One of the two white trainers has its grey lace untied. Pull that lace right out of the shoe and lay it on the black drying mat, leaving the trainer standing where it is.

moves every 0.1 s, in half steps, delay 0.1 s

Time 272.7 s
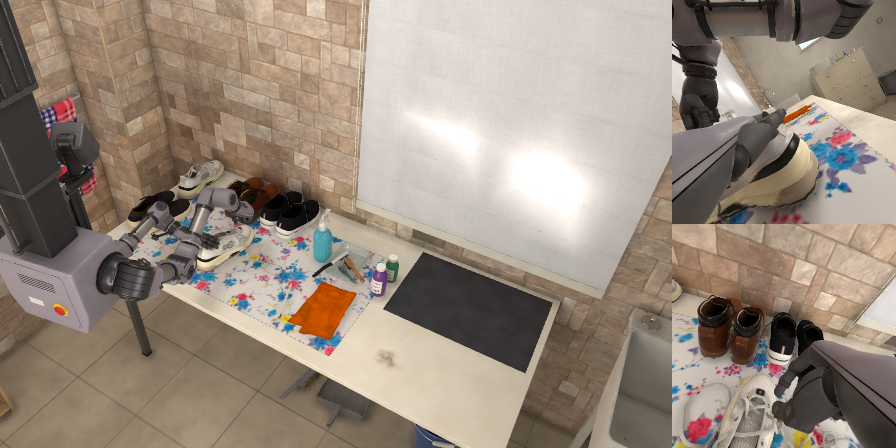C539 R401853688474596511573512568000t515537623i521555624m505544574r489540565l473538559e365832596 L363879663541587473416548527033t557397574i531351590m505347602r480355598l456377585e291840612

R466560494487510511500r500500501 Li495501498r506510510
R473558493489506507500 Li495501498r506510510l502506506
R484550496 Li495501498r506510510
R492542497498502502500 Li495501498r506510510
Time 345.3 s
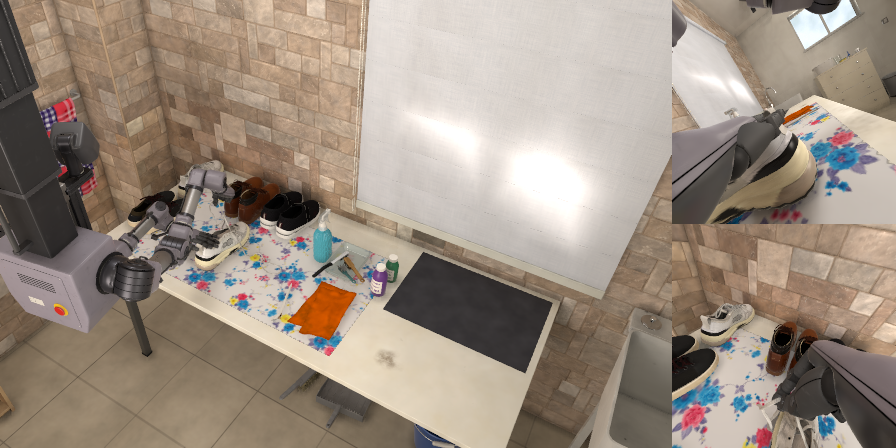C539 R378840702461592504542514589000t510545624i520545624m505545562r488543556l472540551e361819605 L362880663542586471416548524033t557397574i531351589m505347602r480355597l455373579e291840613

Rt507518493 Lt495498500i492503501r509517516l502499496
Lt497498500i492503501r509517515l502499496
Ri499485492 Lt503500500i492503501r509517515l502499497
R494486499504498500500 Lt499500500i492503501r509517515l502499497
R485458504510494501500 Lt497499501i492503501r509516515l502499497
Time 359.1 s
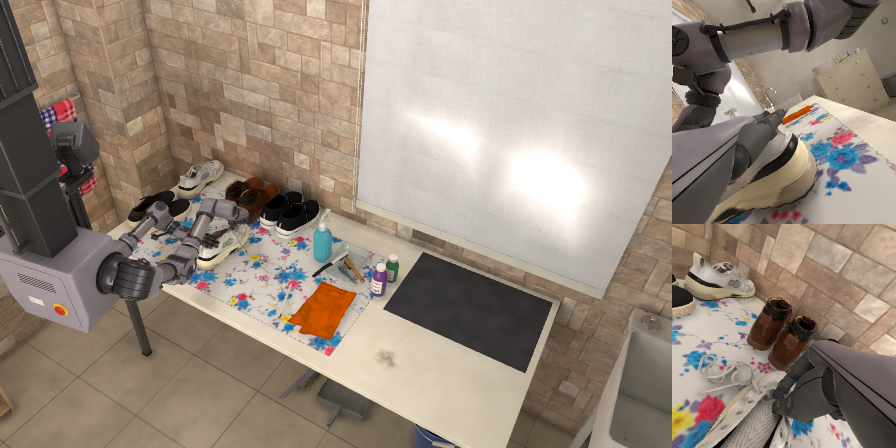C539 R395868698488599508528496596000t515539626i521551626m505544575r489540566l473538560e364833596 L362880663542586471416549524032t556396574i531351589m505347602r480355597l455373579e291840613

Rt501512496i499491497m500500498r500500498l500500498 Li492503502r510516515l502499496
Rt502519493i499484493m500500497r500500497 Li492503502r510516515l502499496
Rt502521492i498482492m500500497l500500497 Li492503501r510516515l502499496
Rm500500497r500500497 Li492503502r510516515l502499496
Rm500500497r500500497l500500498 Li492503502r510516515l502499497
Rm500500497l500500498 Li492503502r510517515l502499497
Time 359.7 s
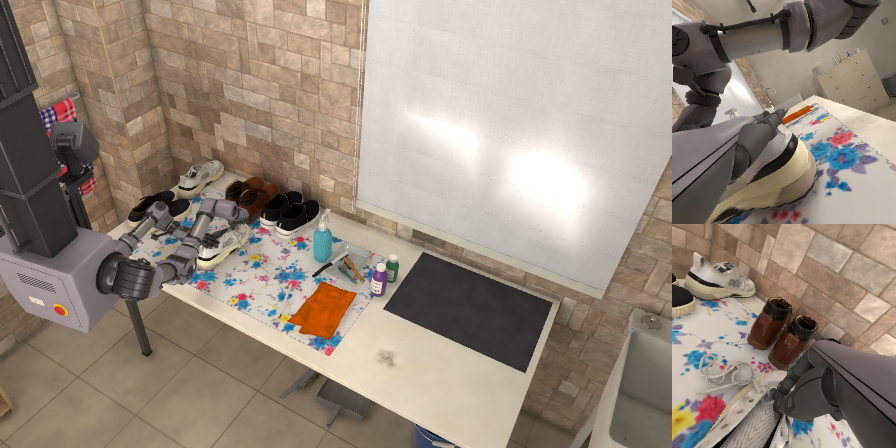C539 R394868697488599508528496596000t514541625i521549625m505544571r489540562l473538557e364833596 L362880663542586471416549524032t556396574i531351589m505347602r480355597l455373578e291840613

Rm500500497r500500497l500500498 Li492503502r510517515l502499497
Rm500500497l500500498 Li492503502r510517515l502499496
R501506494m500500497r500501497l500501498 Lt490497500i492503501r510516515l502499496
R505496492m500500497l500501498 Li492503501r510516515l502499496
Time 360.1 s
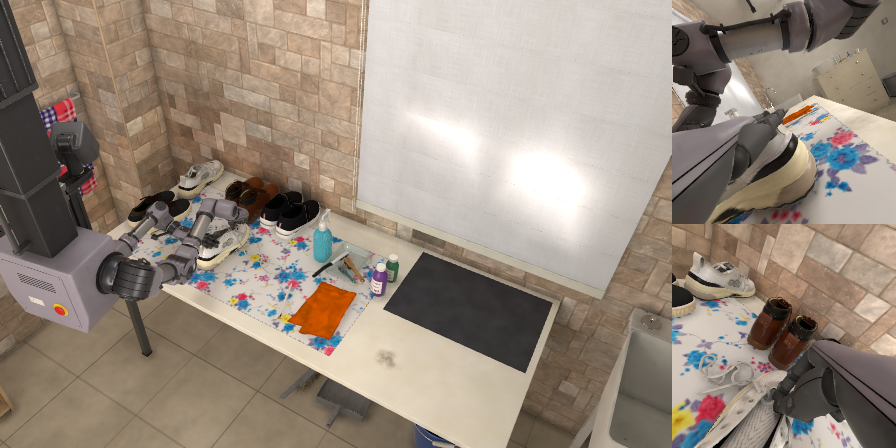C539 R394868697488599508528496596000t514541625i521549625m505544567r489540559l473538554e364833596 L362880663542586471416549524032t556396574i531351590m505347602r480356598l455373579e291840613

R509484489t503520492m500500497r500501498l500501498 Li492503501r510516515l502499496
R513474489t503518493i499485493r500501498l500501498 Li492503502r510516516l502499496
R513474489t503519493i499483492m500501498 Li492503502r510516516l502499497
R511482491t503517494i499485493r500501499l500501499 Li492503502r510517516l502499497
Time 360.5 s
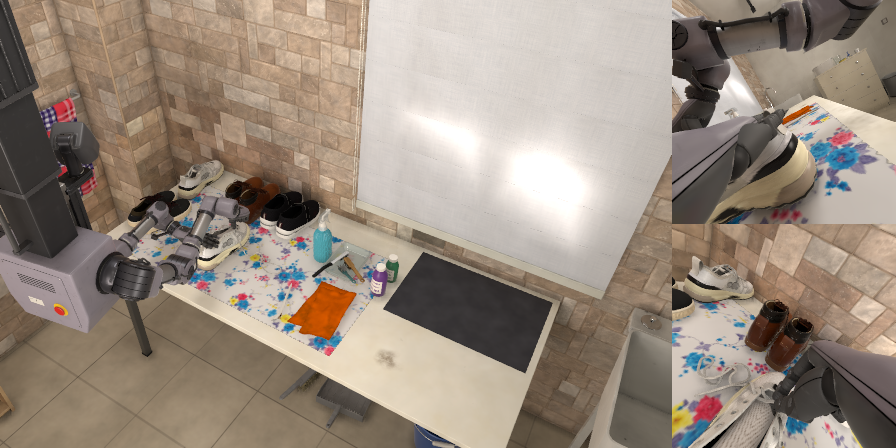C539 R396864697488599508528496596000t514542625i521550625m505544564r488541556l472539552e365833596 L362880663541586471416548524032t555396574i531351589m505347602r480355597l455373578e291840613

Rt502511496i499490496m500501499r500502499l500501499 Lt491497500i492503502r510518516l502499497
Rt502509497i499491497r500501500 Li492503501r510518516l502499496
Li492503501r510517515l502499496
Rm500500501 Li492503501r510516514l502499496
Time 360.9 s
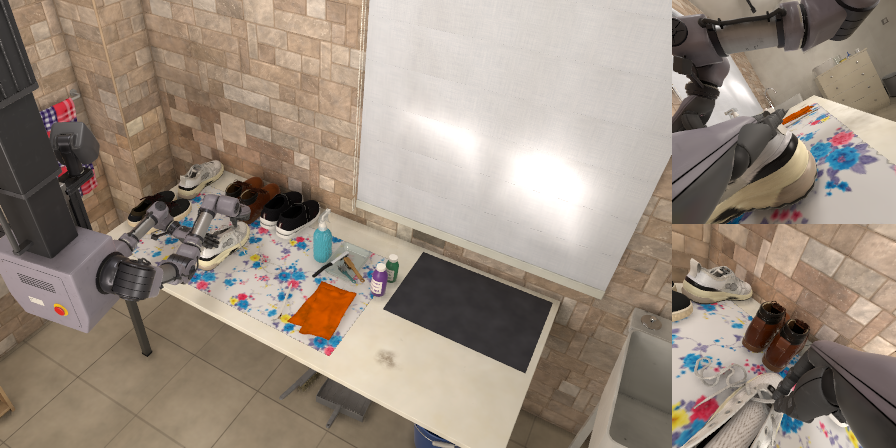C539 R397863696488599508528496596000t513541625i521549625m505545563r488543556l472540551e366832596 L362880663542586471416549524032t556396574i531351590m505347602r480355598l455373579e291840613

R499500494t502511497l500500501 Li492503501r510516515l502499496
R501488492 Li492503501r510516515l502499496
R503474490500502500500 Li492503501r510516515l502499497
R505464492t503514496i499490496 Li492503501r510516515l502499497
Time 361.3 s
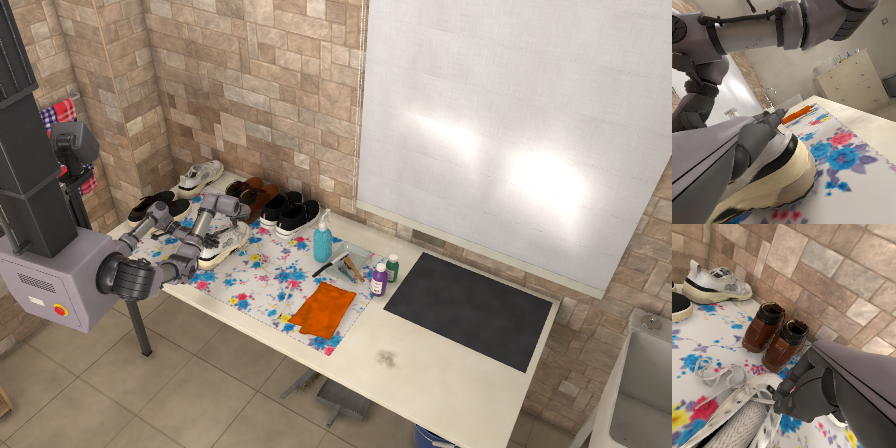C539 R397860695488599508529496596000t513540625i521549625m505545564r488543556l472540552e366832596 L362880663542586471416549524032t556396574i531351589m505347602r480355597l455373578e291840613

R507460493500504500500t503516495i499488495 Li492503502r510517515l502499497
R507456493t504518494i499486494m500500499l500500499 Li492503501r510517515l502499497
R507454491500502500500t504519493i499484493 Li492503501r510517515l502499497
R507454491502502500500t504521493i499483492 Li492503501r510517515l502499497
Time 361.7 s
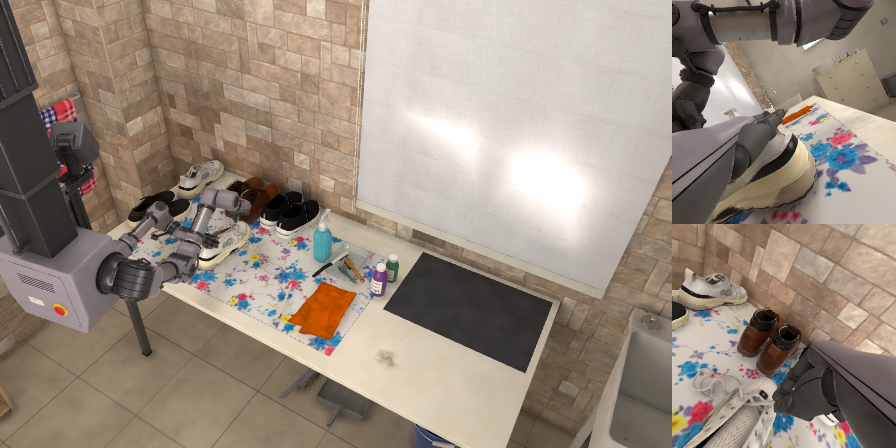C539 R399853695488599508531496595000t513541625i521549625m505545563r488543556l472540551e366831597 L362880663542586471416549525032t556396574i531351589m505347602r480355597l455373578e291840613

R507460493t504523492i498481491 Li492503501r510517515l502499497
R503478492500502500500 Li492503501r510516515l502499497
Li492503501r510517515l502499497
Li491503501r510517515l502499497
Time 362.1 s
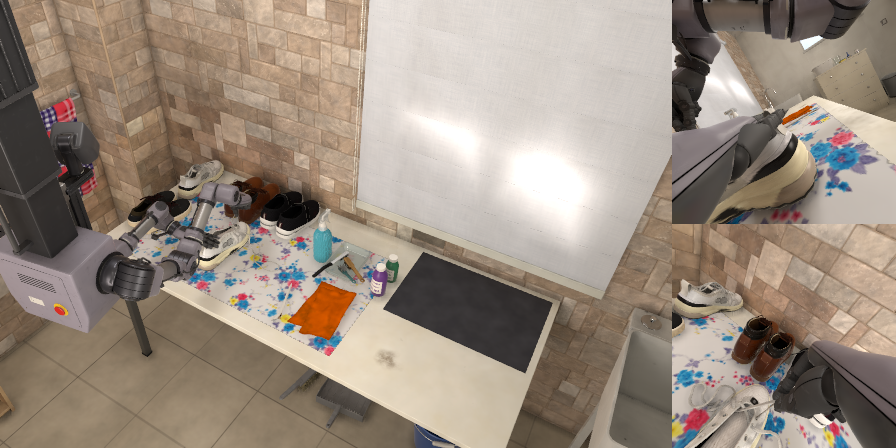C539 R400846694488599510532494595000t513542625i521550626m505545563r488543556l472540551e367830598 L362880663541586471416549524032t556396574i531351589m505347602r480355597l455373579e291840613

Li491503501r510517516l502499497
Li491503501r510517516l502499497
Li491503501r510517516l502499497
Li491503501r510517516l502499497
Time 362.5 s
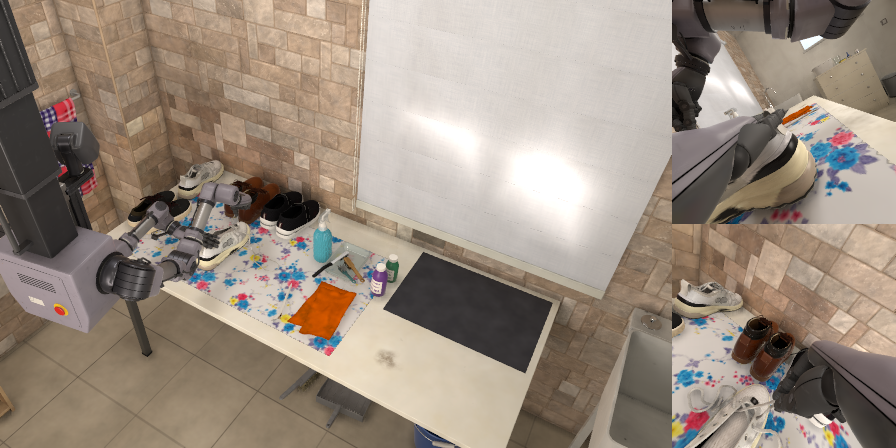C539 R400846694488599510532495595000t513542625i521550626m505545563r488543556l472540551e367830598 L362880663541586471416549524032t556396574i531351589m505347602r480355597l455373579e291840613

Li491503501r510517516l502499497
Li491503501r510517515l502499496
Li491503501r510517515l502499496
Lt490498500i491503501r510517515l502499496
R499494494 Li491503501r510517515l502499496
R499470492502502498500 Li491503501r510517515l502499497
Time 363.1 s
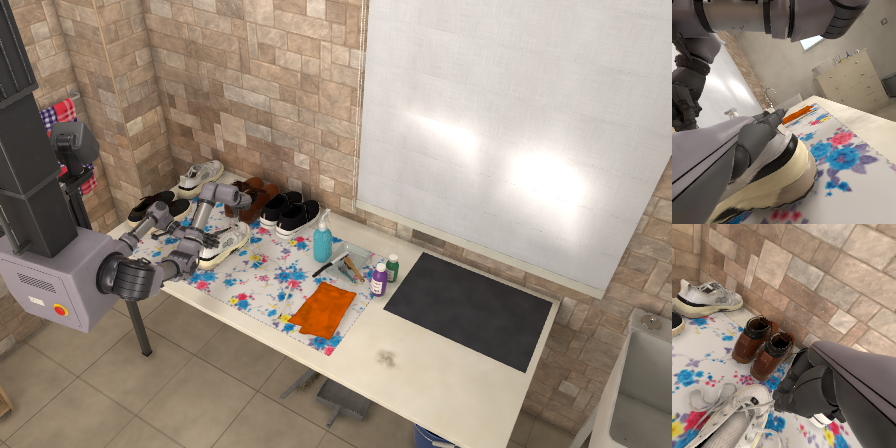C539 R400846694488599509532495595000t513542625i521550626m505545563r488543556l472540551e367830598 L362880663541586471416549524032t555396574i531351590m505347602r480355597l455373579e291840613

R501448490504502498500 Lt492498500i491503501r510517515l502499497
R501434490506504497500 Lt494498500i491503501r510517515l502499497
R503434490506504497500 Lt495498500i491503501r510517516l502499497
R501436490506502497500 Li491503501r510517516l502499497
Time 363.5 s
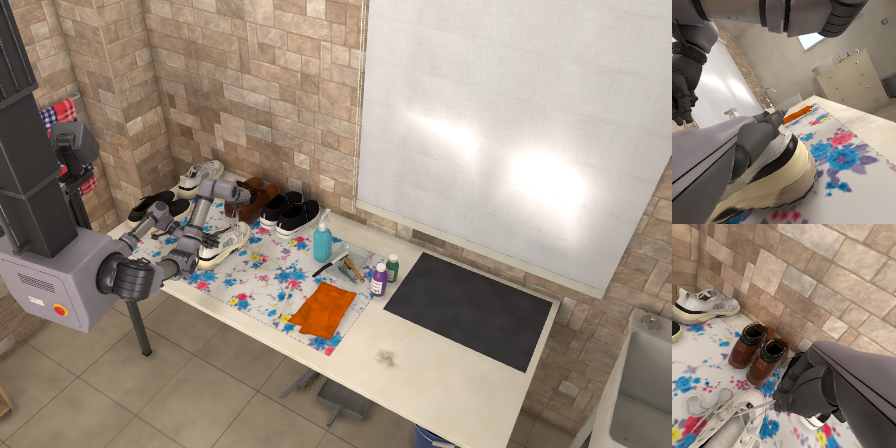C539 R400837693490599512534492594000t513542625i521550626m505545563r488543556l472540551e367829599 L362880663541586471416549524032t555396575i531351590m505347602r480355597l455373579e291840613

R501434488508502497500 Lt494498500i491503501r510516516l502499496
R503432488508504497500 Lt492497500i491503501r510517516l502499496
R503428488510504497500 Lt491497500i491503501r510517516l502499497
R503430488511504495500 Li491503501r510517516l503499497
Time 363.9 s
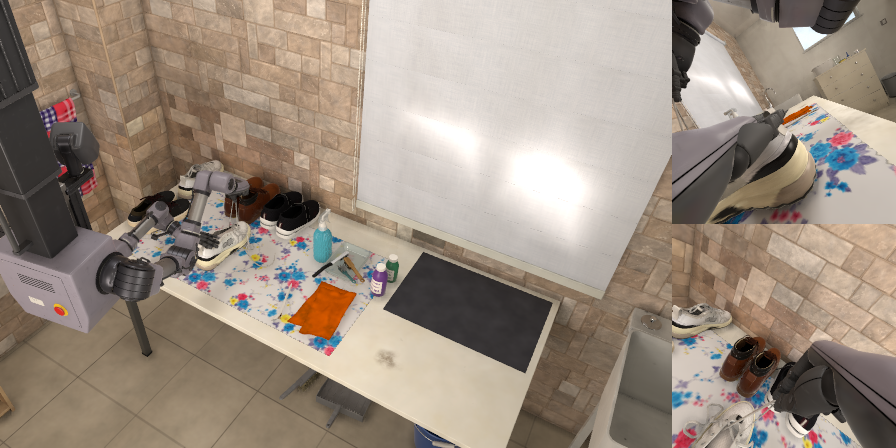C539 R401824692493598518536485592000t513542625i521550626m505545563r488543556l472540551e366826601 L362880663541586471416549525032t555396575i531351590m505347602r480355597l454373578e291840613

R505428487511504493500 Lt492497500i491503501r510517516l503499497
R505428487511504493500 Li491503501r510517515l503499497
R504430486511504495500 Li491503501r510517515l503499497
R504430486511504495500 Lt490497500i491503501r510517515l503499497
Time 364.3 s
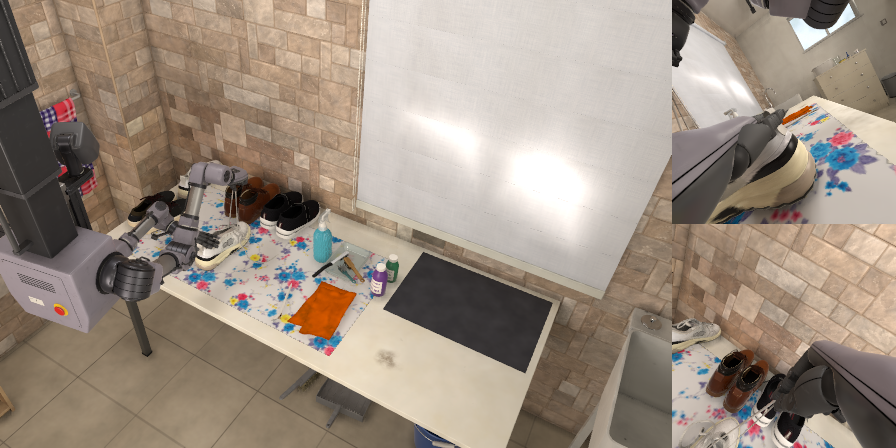C539 R402809690497596526537476590000t513542625i521550626m505545563r488543556l472540551e366823603 L362880663541586471416549525032t556396574i531351590m505347602r480355598l455373578e291840613

R504442486509502495500 Li491503501r510517515l503499497
R503466490504502496500 Li491503501r510517515l503499497
Lt492498500i491503501r510517515l503499497
R496502496 Li491502501r510516515l503499497
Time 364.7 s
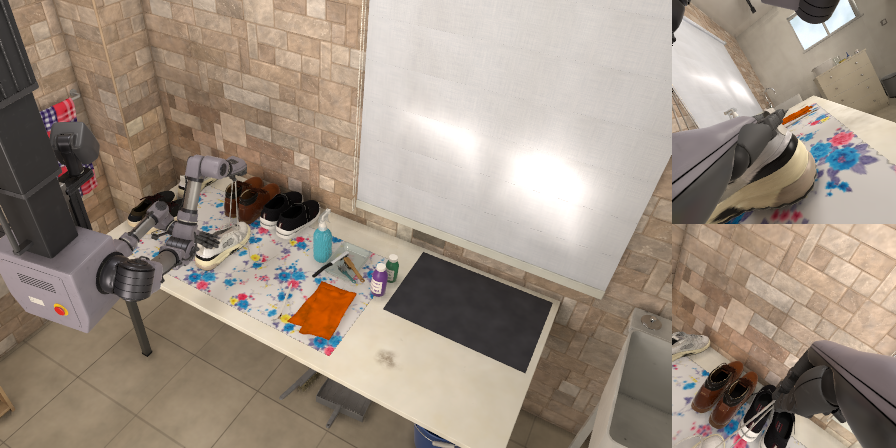C539 R403798689501595533538470587000t513542625i521550626m505545563r488543556l472540551e366819605 L362880663541586471416549525032t555396575i531351590m505347602r480355598l455373579e291840613

Li491502500r510516515l503499497
Li491502500r510516515l502499497
Lt491497499i491502500r510517515l502499497
Li491502500r510517515l502499497
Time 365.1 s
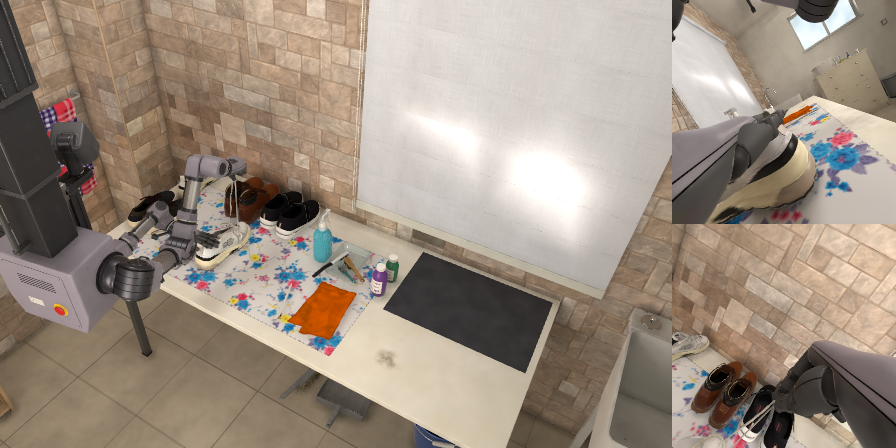C539 R403797689501595532539470587000t513542625i521550626m505545563r488543556l472540551e366819605 L362880663541586471416548524032t555396575i531351590m505347602r480355597l455373579e291840613

Li491503501r510517515l502499497
R500498496502500498500 Li491503501r510517515l502499497
R503466488509502495500 Li491503501r510516515l502499496
R506432481515506492500 Lt490497501i491503501r510517515l502499496
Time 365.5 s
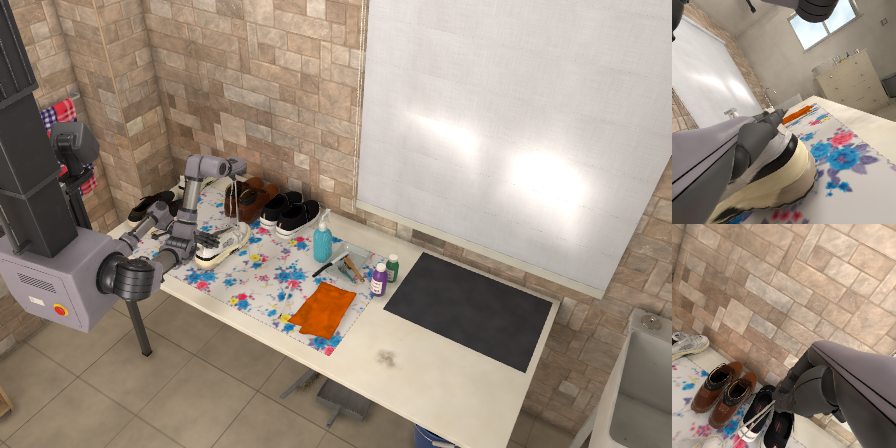C539 R403797689502594533538468587000t513542625i521550626m505545563r488543556l472540551e366819605 L362879663541586471416548524032t555396574i531351589m505347602r480355597l455373579e291840613

R506410479519508488500 Li491503501r510517515l502499496
R508404479520508486500 Lt491497501i491503501r510517516l503499497
R511404477520506486500 Lt492497500i491503501r510517516l503499498
R511404477520506486500 Lt492498500i491503501r510517516l503500498
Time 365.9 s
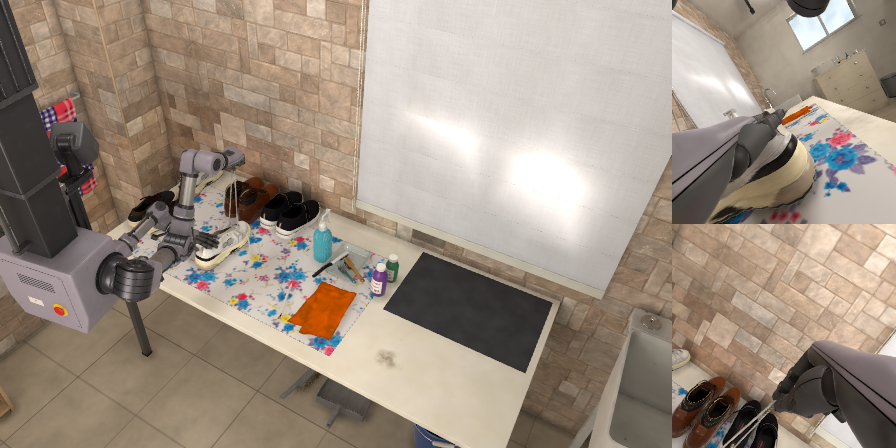C539 R405781686510589544539456581000t513542625i521550625m505545563r488543556l472540551e365815607 L362880663542586471416549525032t555396575i531351589m505347602r480355597l454372578e291840613

R513406477519508488500 Lt490497500i491503501r510518517l503500498
R513406477520510486500 Lt491497500i491503501r510518517l503500498
R515408475520510486500 Li491502500r510518517l503500499
R515408473518510486500 Li491502500r510519517l503500499
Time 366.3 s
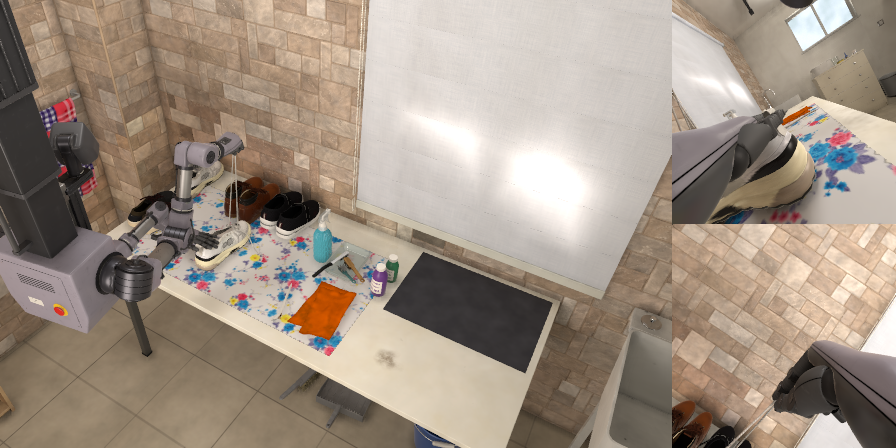C539 R408762682521581555539442572000t513542625i521549625m505545563r488543556l472540551e365808610 L362879663542586471417549526032t555396575i531351590m505347602r480354596l454372578e291840613

R515410473518512486500 Li491502500r510519517l503500499
R515410475518512486500 Lt492498500i491502500r510519517l503500499
R515414475518510486500 Li491502500r510519517l503500499
R517420476515510488500 Li491502500r510519517l503500499
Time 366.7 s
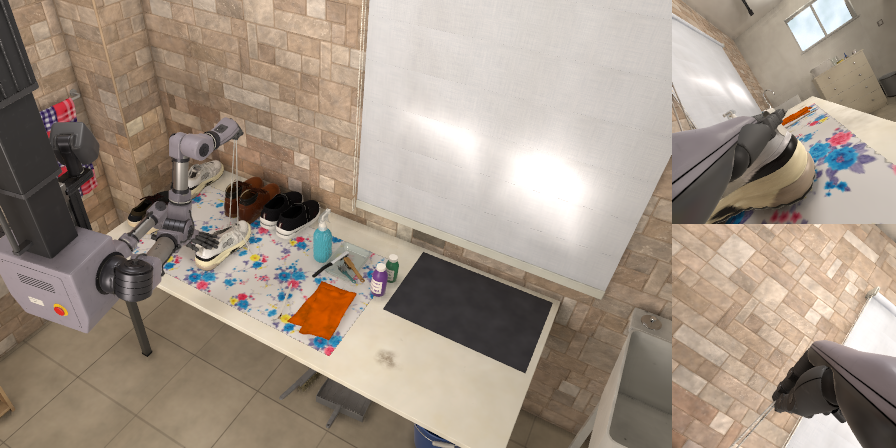C539 R411743678533571562537429560000t512542625i521549625m505545563r488543556l472540551e366801612 L362879663542586471417549526032t555396574i531351590m505347602r480355597l454373578e291840613

R517420476515510488500 Li491502500r510519518l503500499
R515424477513508489500t506518493 Lt492497500i491502500r510519517l503500498
R514438479511508489500 Li491502500r510518516l503499497
R516436482511508489500 Li491502500r510518516l503499497
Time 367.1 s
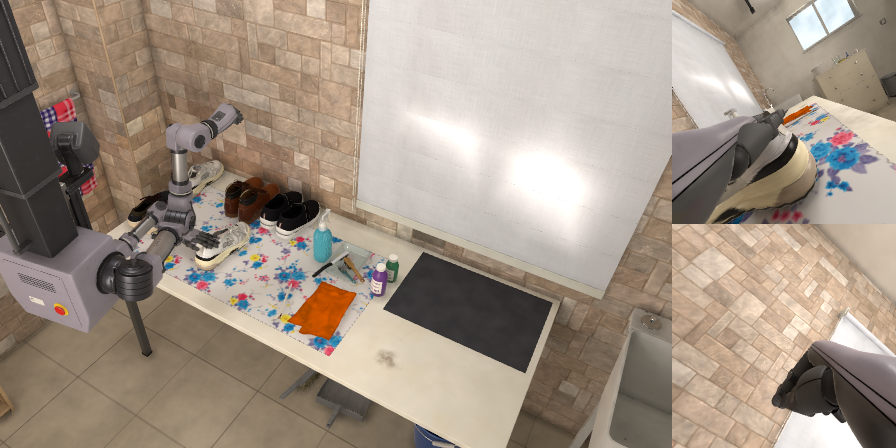C539 R415724673544559567534419548000t510548624i520543623m505545562r488543556l472540551e369791614 L362880663542586471416549525032t555396574i531351590m505347602r480356598l455374580e291840613

R516436482511508489500t505495501i501507503m500499502r500499501l500499501 Lt491497500i491502500r510518516l502499496
R514434479513508489500m500498506r500498505l500498504 Lt493498500i491502500r510518516l502499496
R514434479511508489500t505496501m500498508r500498507l501498506 Li491502500r510518515l502498496
R516434480511506491500t505503499i500499500 Lt492498500i491502500r510517515l502498496
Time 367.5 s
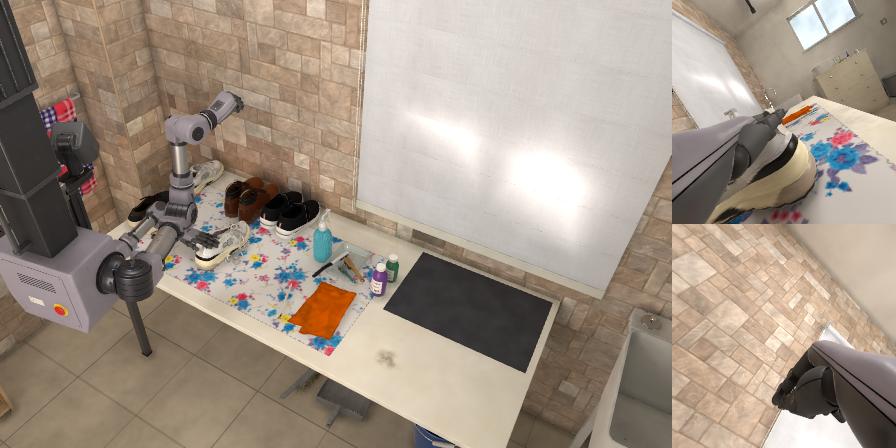C539 R419709669553549569530413539000t510546623i520544623m505544566r488541559l473539553e372783614 L362880663542586471416549525032t556396574i531351590m505347602r480356598l455374580e291840613

R518436480509506493500t504501500i500502501m500500501r500501500l500500501 Li491502500r510518515l502498496
R516440480509506493500t504500500i500503501r500500499 Li491502500r510518515l502498496
R516440480509504493500t503496501i500507502m500501500r500499500l500501500 Lt491497500i491502500r510517515l502498496
R514442481509504493500m500500503r500499503l500500502 Li491502500r510518516l502498496
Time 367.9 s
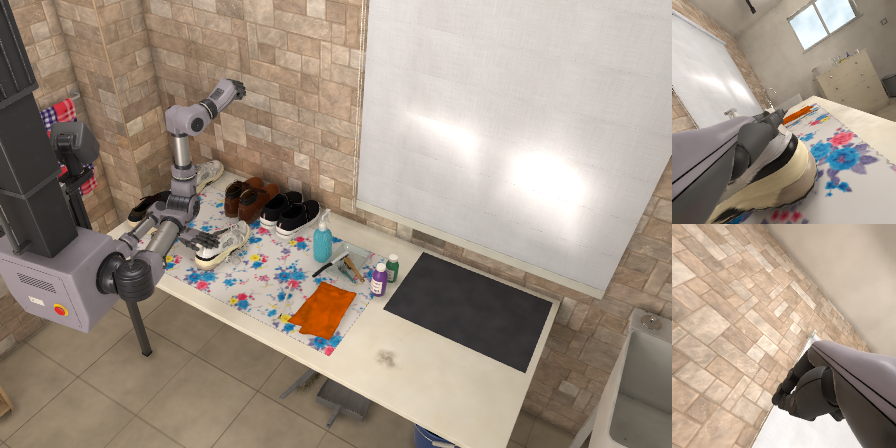C539 R423697666558543570527410533000t510547623i520544624m505543569r488541561l473538556e374776614 L362880663542586471416549524032t555396574i531351590m505347602r480356598l455373579e291840613

R509464487t503496501m500500504r500500503l500499503 Li491502500r510518516l502498496
R503488494502502498500r500500503 Lt492498500i491502500r510518516l502499496
Rt503497501i501508503m500500502r500500502l500499502 Li491502500r510518516l502499496
Rt502497501l500500501 Li491502500r510518516l502499496
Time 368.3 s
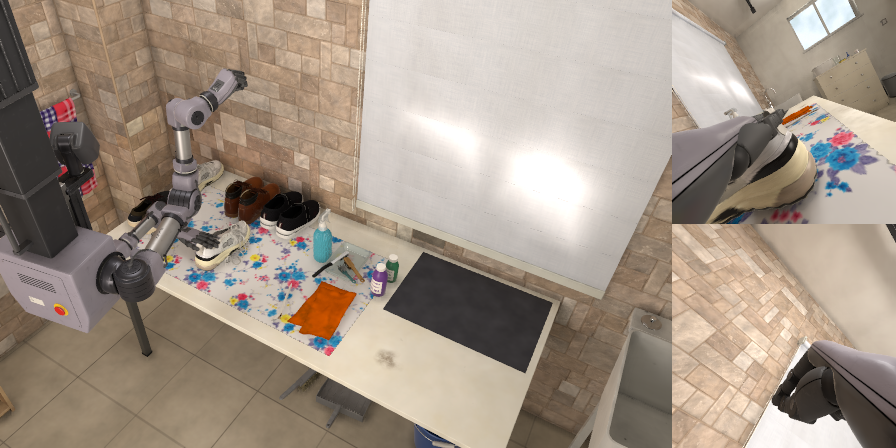C539 R425688664560538570525407529000t510545623i520544623m505543573r489540564l473538558e377771613 L362880663541586471416549524032t555396574i531351589m505347602r480356597l455373579e291840613

Rm500500501r500500501 Lt491497500i491502500r510518516l502499496
Lt493498501i491502500r510518516l502499496
Rt502496501 Li491502500r510518516l502499496
Lt492497500i491502500r510518516l503499496
Rt501496500 Lt492497500i491502500r510518516l503499496
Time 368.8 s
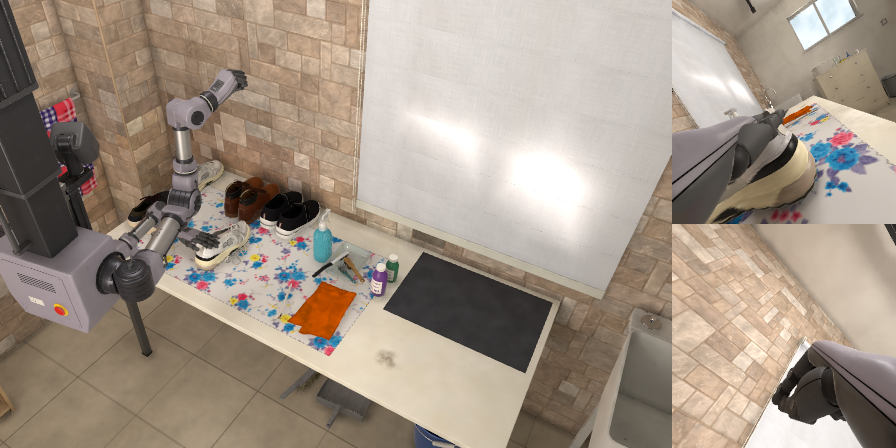C539 R425688664561538570525407528000t510545623i520545624m505543574r489540566l473538559e377771613 L362880663541586471416549524032t555396575i531351590m505347602r480356597l455373579e291840613

Li491502500r510517516l503499496
Rt501497500 Lt492498500i491502500r510517516l503499496
Rt501501499i500501500m500500498r500500498l500500499 Lt491497500i491502500r510517516l503499496
R495526506496498504500t502502500 Lt492497500i491502500r510518516l503499496
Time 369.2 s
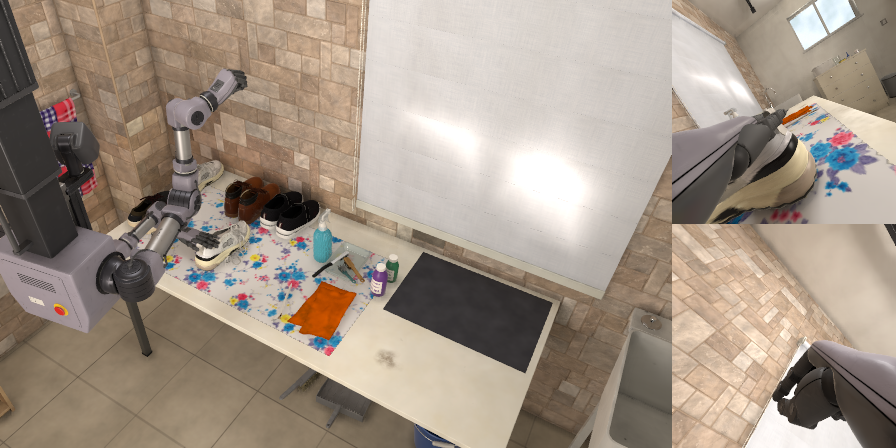C539 R425688664561538570525407528000t510542622i521551626m505543574r489540566l473538559e377771613 L362880663541586471416549524032t555396575i531351589m505347602r480355597l455373579e291840613

R486568515489492509500t501497501i500503501m500500499r500500499 Lt492497500i491502500r510518516l503499496
R478600522482490514500t501491501i501510501m500500501r500500501l500500501 Li491502500r510518516l503499496
R475610523480490516500t501489501i501512501m500500502r500500502 Lt489496500i491502500r510517516l503499496
R475608525480488516500t501492501i501508500 Lt488496500i491502500r510517516l503499496
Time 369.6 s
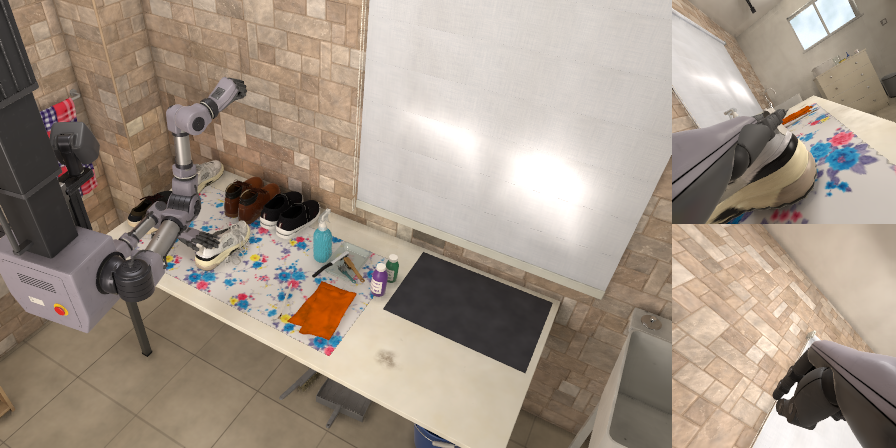C539 R422700667555545570528411536000t511540623i521554626m505543573r489540565l473538559e375778614 L362880663541586471416549524032t556396575i531351589m505347602r480355598l455373579e291840613

R477612526480488516500t501496501 Li491502500r510517516l503499496
R477610524478490516500t502499501i500500499 Li491502500r510517516l503499496
R477608524478490516500 Lt487496500i491502500r510517515l503499496
R479612524478488518500 Li491502500r510516515l503499496
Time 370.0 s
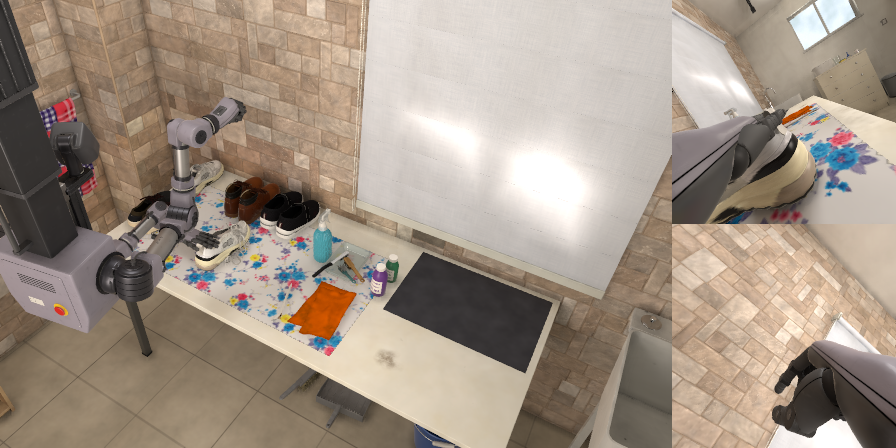C539 R416726673543562566535422552006t513532624i522561626m505543574r489540566l473538560e369793613 L362880663541586471416548524032t556396574i531351589m505347602r480355597l455373579e291840613

R484614520478490518500t501501500 Lt488496500i491502500r510517515l503499496
R488612517478492518500i500499500 Lt490497500i491502500r510517516l503499496
R490614517478492518500 Li491502500r510517516l503499496
R490612515478492518500t501501500 Lt488497500i491502501r510517516l503499496
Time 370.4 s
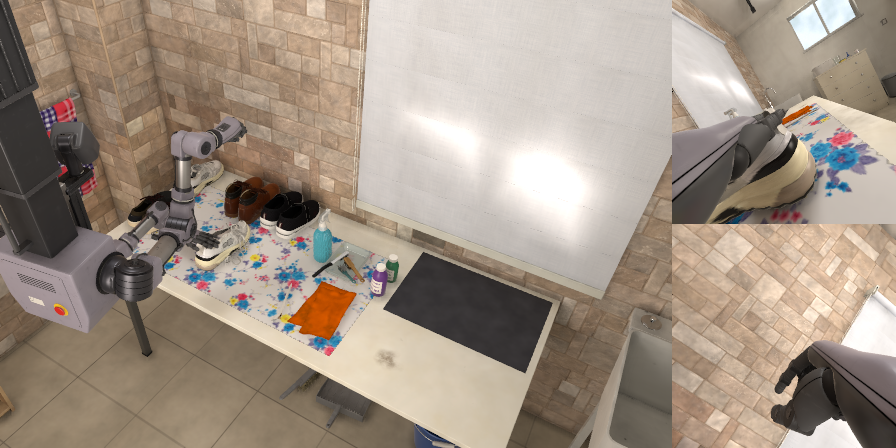C539 R413747677531575559539433563005t514532624i522561625m505543574r489540566l473538560e368801612 L362880663541586471416548524032t556396574i531351589m505347602r480355597l455373579e291840613

R493614513478490518500 Lt491498500i491503501r510517516l503499496
R493614513478490518500 Li491503501r510517515l503499496
R493614513478492518500 Li491503501r510517515l503499496
R492616515476492517500 Lt490497499i491502500r510517515l503499496
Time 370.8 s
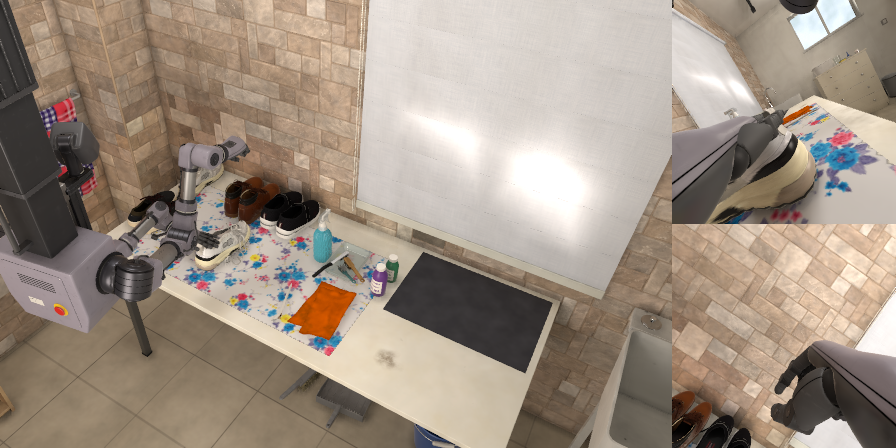C539 R411771681518586548542449575003t515533624i522560625m505543574r489540566l473538560e368812608 L362880663541586471416548524032t554396575i531351589m505347602r480355597l455373579e291840613

R493614513478492516500 Lt491497499i491502500r510517515l503499496
R493618511478494518500 Li491502500r510517515l503499496
R493616507478498518500 Li491503501r510517515l503499496
R497616506478502518500 Lt492498500i491503501r510517515l503499496
